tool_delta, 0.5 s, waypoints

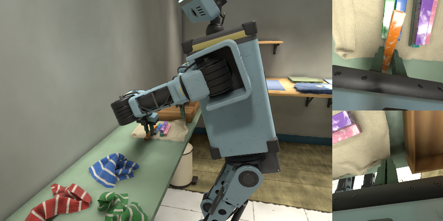R 85 488 1316, 8 100 -3, 28 1 96, 2. L -103 521 1165, 9 97 20, 92 0 -40, 18. Base. Camera 548, -1 32 95, 100 3 0

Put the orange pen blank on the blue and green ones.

R500500500500500500501 L513500487500491497482 B500500500
